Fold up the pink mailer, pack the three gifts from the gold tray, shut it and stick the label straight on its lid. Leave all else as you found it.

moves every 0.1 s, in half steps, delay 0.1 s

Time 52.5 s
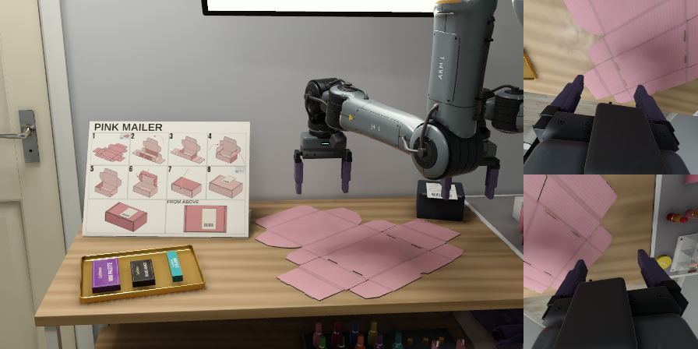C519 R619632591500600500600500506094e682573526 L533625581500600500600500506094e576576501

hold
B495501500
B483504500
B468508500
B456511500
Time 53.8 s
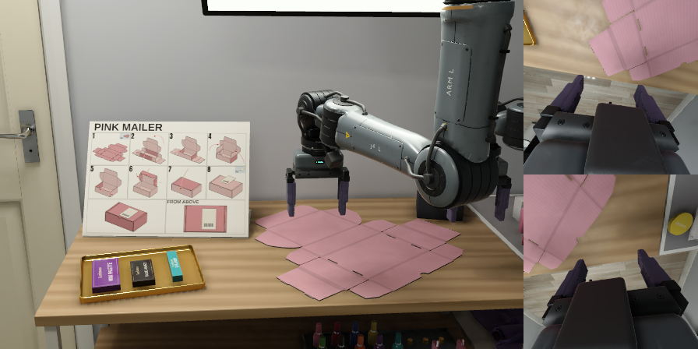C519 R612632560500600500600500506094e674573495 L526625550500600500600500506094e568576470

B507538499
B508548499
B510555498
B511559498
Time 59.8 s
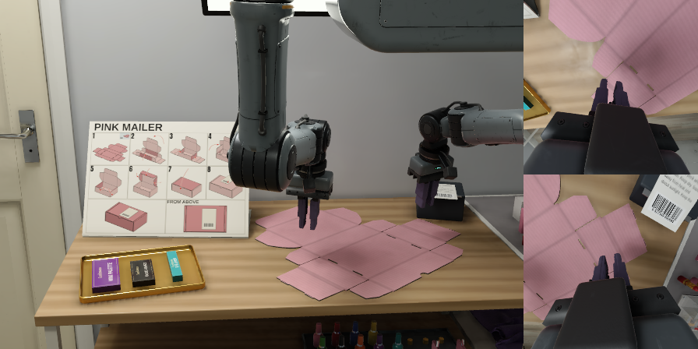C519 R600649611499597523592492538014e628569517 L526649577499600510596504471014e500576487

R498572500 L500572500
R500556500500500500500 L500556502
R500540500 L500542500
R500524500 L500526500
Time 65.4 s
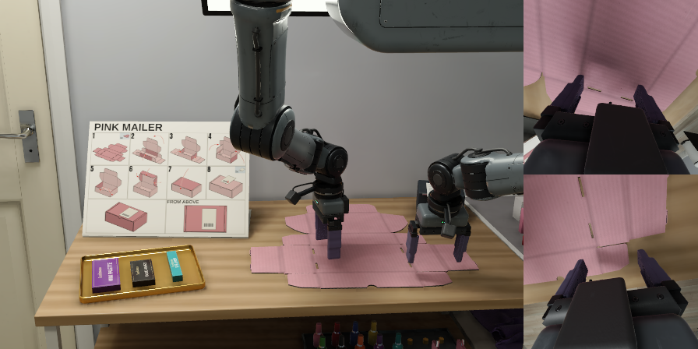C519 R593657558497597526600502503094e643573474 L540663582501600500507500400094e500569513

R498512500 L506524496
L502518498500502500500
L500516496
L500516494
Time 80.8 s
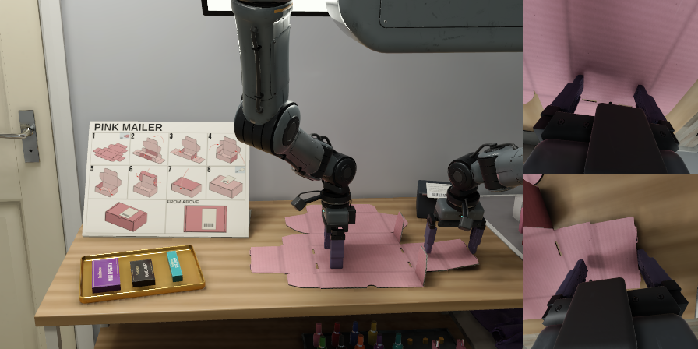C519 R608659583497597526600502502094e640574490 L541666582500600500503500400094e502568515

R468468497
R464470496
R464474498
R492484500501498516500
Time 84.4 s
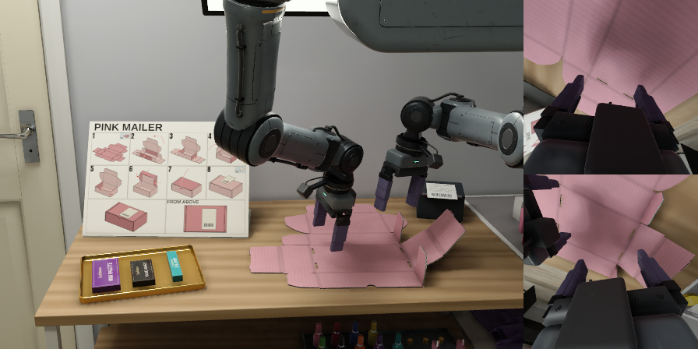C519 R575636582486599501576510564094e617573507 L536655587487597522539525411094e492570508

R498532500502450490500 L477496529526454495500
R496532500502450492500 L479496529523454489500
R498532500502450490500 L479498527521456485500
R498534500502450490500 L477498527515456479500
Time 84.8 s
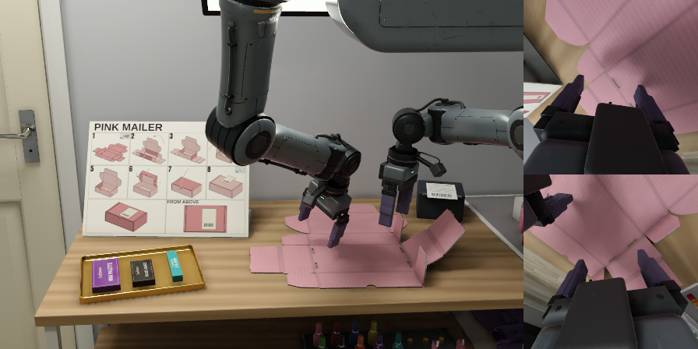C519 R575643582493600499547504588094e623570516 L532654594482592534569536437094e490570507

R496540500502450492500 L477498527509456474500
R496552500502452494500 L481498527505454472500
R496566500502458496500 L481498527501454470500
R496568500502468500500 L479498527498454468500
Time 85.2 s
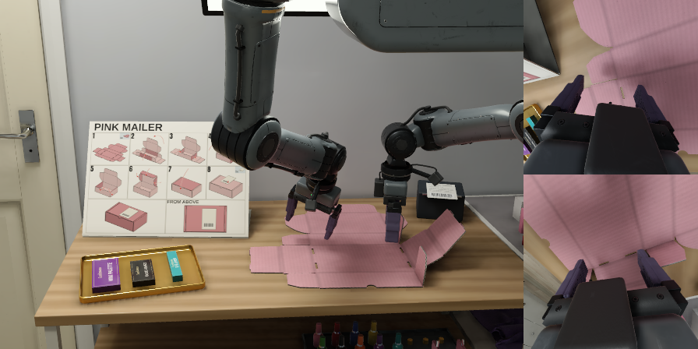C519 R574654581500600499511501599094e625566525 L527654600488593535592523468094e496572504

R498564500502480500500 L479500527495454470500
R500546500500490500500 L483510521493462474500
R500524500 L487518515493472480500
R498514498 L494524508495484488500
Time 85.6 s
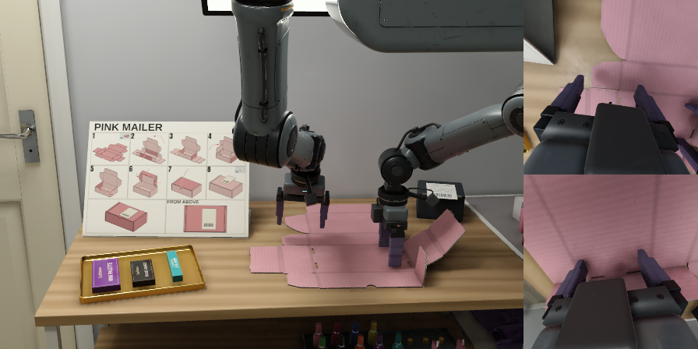C519 R574666582500600500497500600094e623564528 L522655605499596529600502498094e503571507

R498516492 L500526504494494492500
R500518492 L500518498
hold
hold
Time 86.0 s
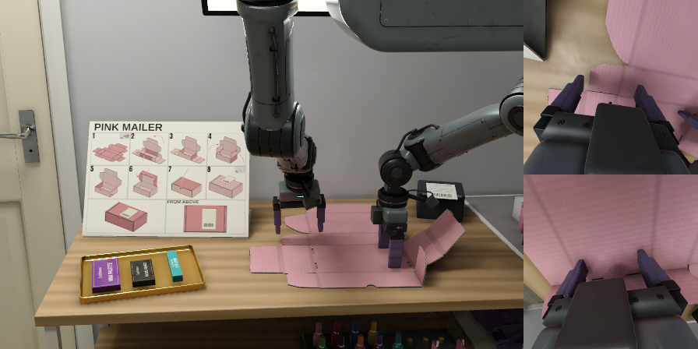C519 R574666582500600500497500600093e622564528 L522659606503597526600496503094e505570510

hold
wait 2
L496500498
hold
hold
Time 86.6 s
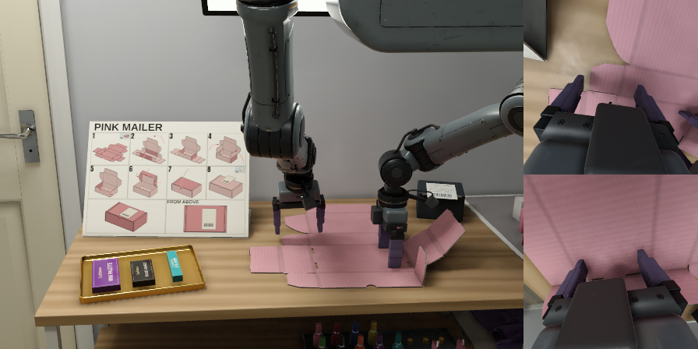C519 R574666582500600500497500600093e622564528 L522659606503597526600496503094e505570510

hold
L496514500
L496526502500502500500
L498528502
L502524498
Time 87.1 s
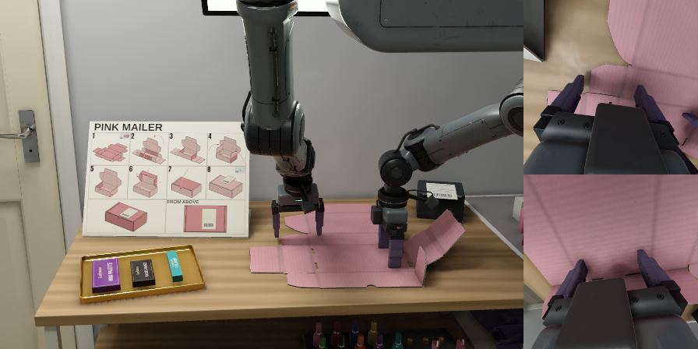C519 R574666582500600500497500600093e622564528 L522663606503597526600496502094e505569513

L506514498
L508508498
L510502500
L512502499
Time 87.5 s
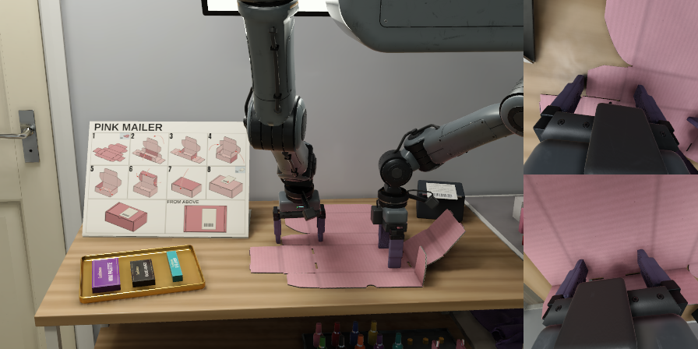C519 R574666582500600500497500600093e622564528 L523665606502597526600497502094e506568514

L512500499
L510496498
L510488498
L510480498
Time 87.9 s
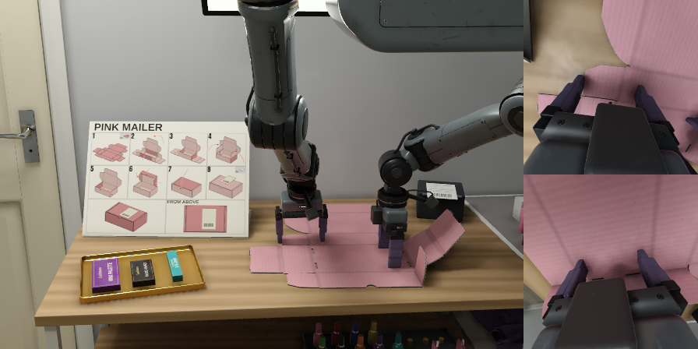C519 R574666582500600500497500600093e623564528 L524665606502597526600497502094e506568514

L512476499
L516474499
L520474497
L522474497
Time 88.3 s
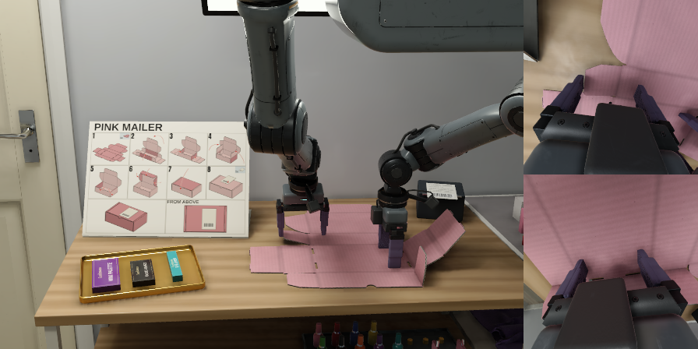C519 R574666582500600500497500600093e623564528 L525659606502597526600498502094e506569511

L524478497
L522482497500500496500
L502488498501500488500
L478498497501500482500
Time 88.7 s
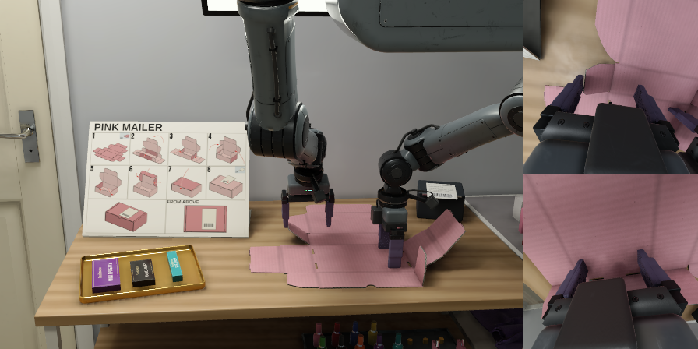C519 R574666582500600500497500600093e622564528 L528654606504596526600495502094e507570509

L460508498501500476500
L458518498501500474500
L472530497501500478500
L492536498501500484500
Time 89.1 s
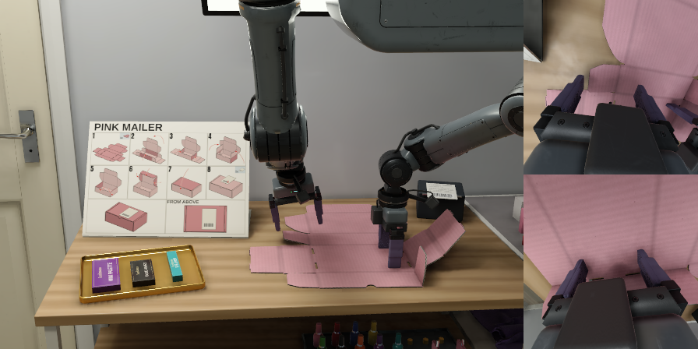C519 R574666582500600500497500600093e622564528 L521657606519594527598479502094e506570509

L512526499
L524508499500500498500
L524490497
L518474499
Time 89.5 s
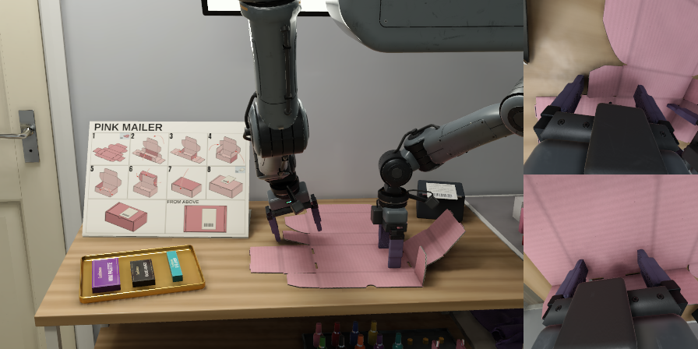C519 R574666582500600500497500600093e622564528 L524660606524593527597474502094e507570510

L520462499
L530456499
L542462500
L552470500
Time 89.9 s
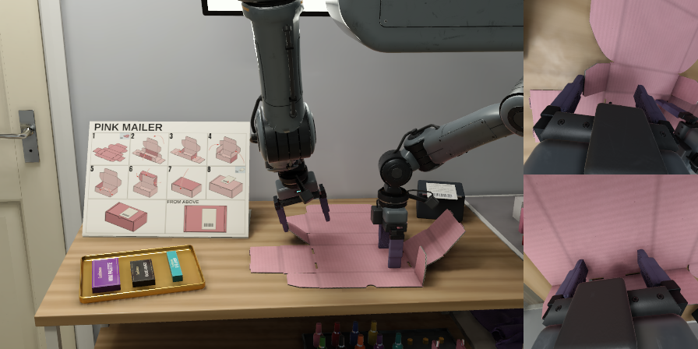C519 R574666582500600500497500600093e622564528 L531652606524593527597474502094e511571507

L560486499
L566502499
L566524499e513490523
L560540501e508486534
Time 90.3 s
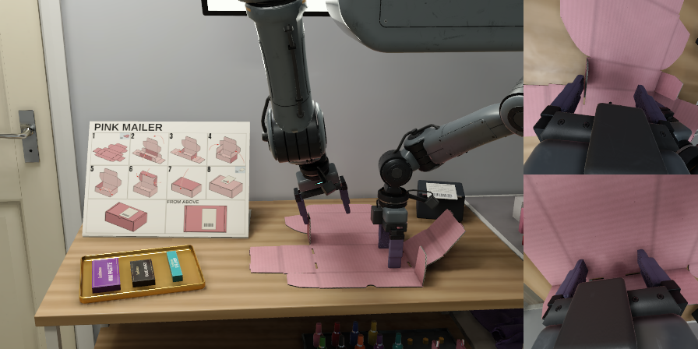C519 R574666582500600500497500600093e622564528 L545652607524593527597474502094e515569509

L542546498
L526540499
L512528499
L502508498
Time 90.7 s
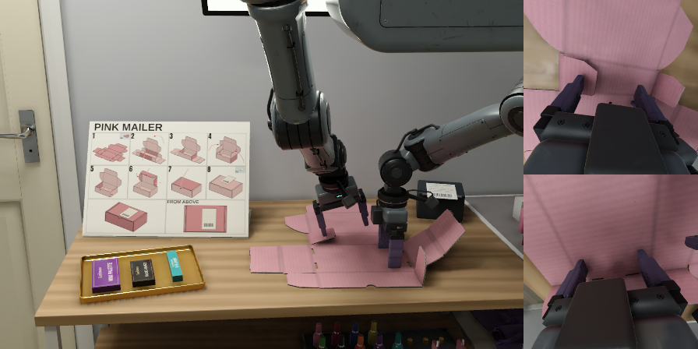C519 R574666582500600500497500600093e622564528 L552660607524593527597474502094e517566515

L490470498e485512481
L480436497e476522463
L467424488498500510500
L457430476497500520500
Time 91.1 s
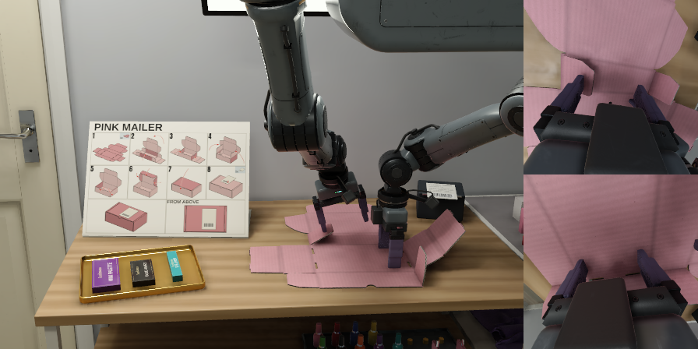C519 R574666582500600500497500600093e622564528 L549651607523594527597475502094e513570508

L452454450497500526500
L449480426495500526500
L450498410495500524500
L448506403497500522500
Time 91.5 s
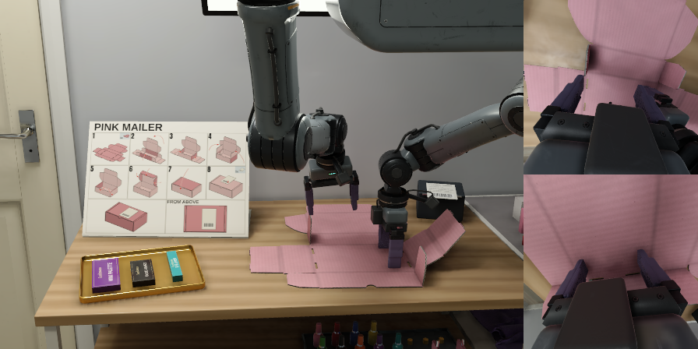C519 R574666582500600500497500600093e622564528 L539642594506597524600493503094e502574496

L451516402497502518500
L455522402497502512500
L461526402500500504500
L464532404502500496500
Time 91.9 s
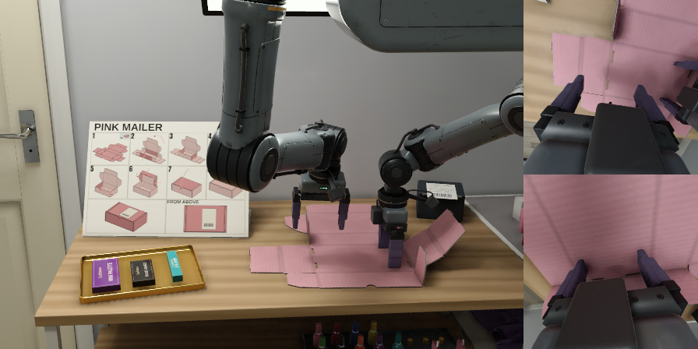C519 R574666582500600500497500600093e622564528 L528647570495597523600505502094e487575480

L470540420502500492500
L475546439502500490500
L484546463502500492500
L489540481502500494500
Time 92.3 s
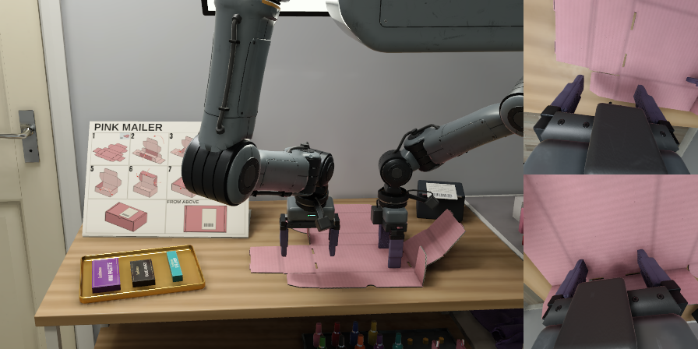C519 R574666582500600500497500600093e622564528 L523655557501597525600499502094e484573466

L496524496502500496500
hold
L498500498
hold
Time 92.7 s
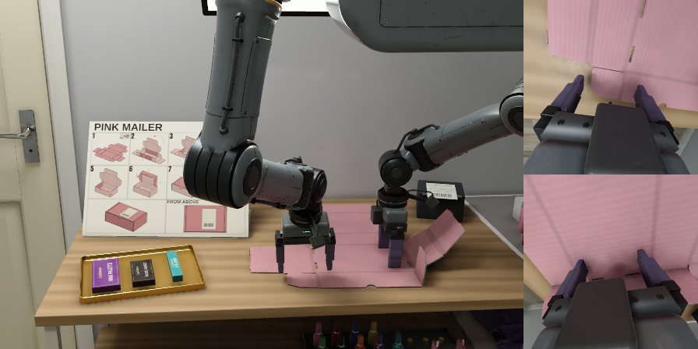C519 R574666582500600500497500600093e622564528 L522659556503597526600496502094e485573465

L498502498
L502514498
L504526498e499502512
L502528498
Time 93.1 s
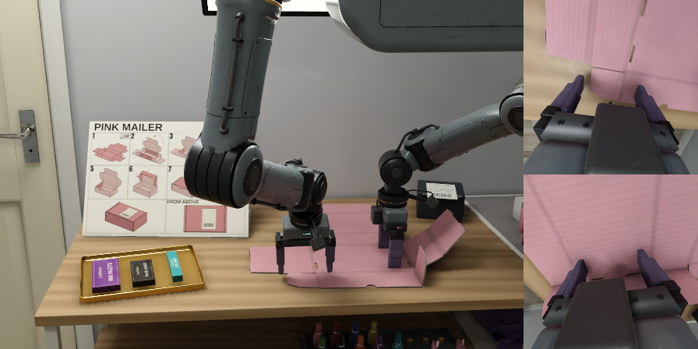C519 R574666582500600500497500600093e622564528 L523662556503597526600496502094e485574466

L500522498
L506516498
L508508498
L510502498
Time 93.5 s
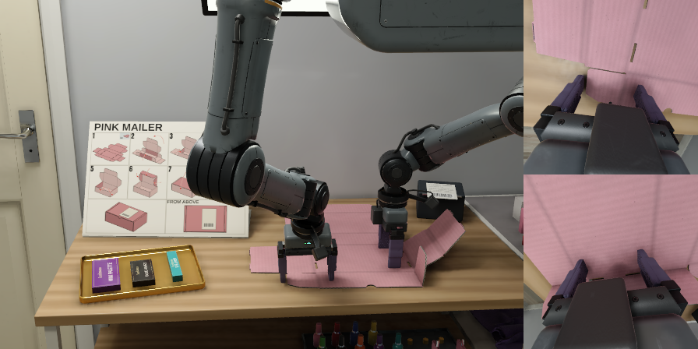C519 R574666582500600500497500600093e622564528 L524665556503597526600497502094e486574468

L510502498
L510500498
L512496499
L512488499500500498500
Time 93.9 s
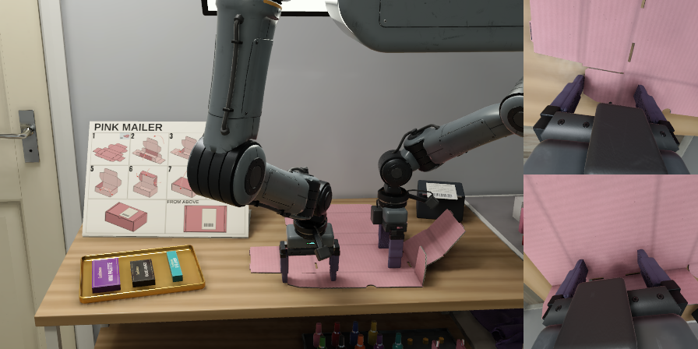C519 R574666582500600500497500600093e623564528 L525665556502597526600498502094e486574468

L512480499
L516474499
L518472499
L522472499
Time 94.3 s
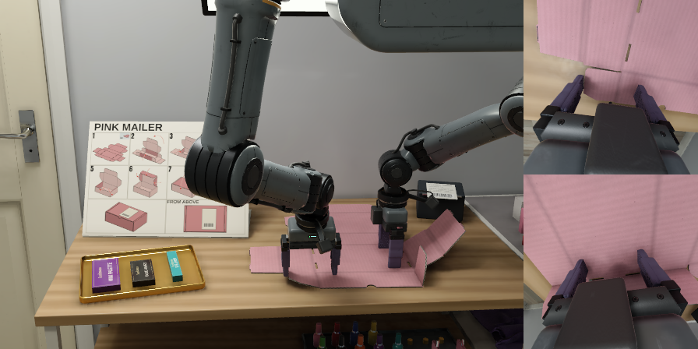C519 R574666582500600500497500600093e623564528 L526659556501597526600498503094e485574467

L524474499
L526478499
L524482499
L504488500501502488500
